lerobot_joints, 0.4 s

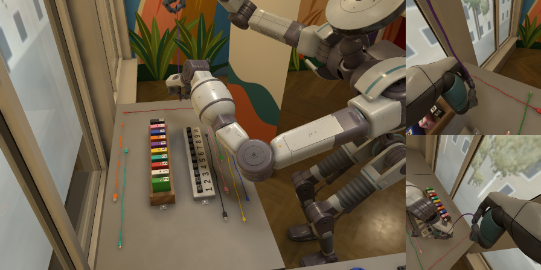R joints 125 55 -47 93 89 -98 7, 727 -345 505, 1 0 -100, 87 50 1, 0, tips 22 47 134, 28 67 137, 9 55 79. L joints 100 8 -67 92 52 -69 46, 727 -299 138, -12 -27 -96, -82 57 -6, 0, tips 24 -46 133, 28 -68 136, 9 -54 81. Torso joints 368. Base. Camera 811 942 880, -12 -78 -61, -99 15 0
{"right_j1.pos": 124.6, "right_j2.pos": 55.4, "right_j3.pos": -46.6, "right_j4.pos": 92.5, "right_j5.pos": 88.6, "right_j6.pos": -98.3, "right_j7.pos": 6.6, "right_grip.pos": 0, "right_thumb_x.pos": 22.3, "right_thumb_y.pos": 47.3, "right_thumb_z.pos": 133.6, "right_index_x.pos": 27.6, "right_index_y.pos": 67.0, "right_index_z.pos": 136.7, "right_middle_x.pos": 8.7, "right_middle_y.pos": 55.1, "right_middle_z.pos": 79.4, "left_j1.pos": 99.8, "left_j2.pos": 7.7, "left_j3.pos": -66.7, "left_j4.pos": 91.7, "left_j5.pos": 52.1, "left_j6.pos": -68.9, "left_j7.pos": 46.4, "left_grip.pos": 0, "left_thumb_x.pos": 23.9, "left_thumb_y.pos": -45.5, "left_thumb_z.pos": 132.6, "left_index_x.pos": 27.7, "left_index_y.pos": -67.6, "left_index_z.pos": 135.8, "left_middle_x.pos": 8.9, "left_middle_y.pos": -54.0, "left_middle_z.pos": 80.8, "t1.pos": 368.4, "forward.pos": 0.0, "left.pos": 0.0, "turn_left.pos": 0.0}

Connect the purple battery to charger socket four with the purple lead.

{"right_j1.pos": 123.9, "right_j2.pos": 55.1, "right_j3.pos": -46.7, "right_j4.pos": 93.1, "right_j5.pos": 88.1, "right_j6.pos": -97.5, "right_j7.pos": 9.0, "right_grip.pos": 0, "right_thumb_x.pos": 28.2, "right_thumb_y.pos": 71.7, "right_thumb_z.pos": 118.0, "right_index_x.pos": 32.9, "right_index_y.pos": 43.9, "right_index_z.pos": 119.7, "right_middle_x.pos": 8.7, "right_middle_y.pos": 55.1, "right_middle_z.pos": 79.3, "left_j1.pos": 100.4, "left_j2.pos": 8.5, "left_j3.pos": -65.9, "left_j4.pos": 93.3, "left_j5.pos": 51.9, "left_j6.pos": -70.6, "left_j7.pos": 48.2, "left_grip.pos": 0, "left_thumb_x.pos": 27.5, "left_thumb_y.pos": -68.2, "left_thumb_z.pos": 119.3, "left_index_x.pos": 32.4, "left_index_y.pos": -45.4, "left_index_z.pos": 119.5, "left_middle_x.pos": 8.9, "left_middle_y.pos": -56.1, "left_middle_z.pos": 78.2, "t1.pos": 368.4, "forward.pos": 0.0, "left.pos": -0.1, "turn_left.pos": 0.0}
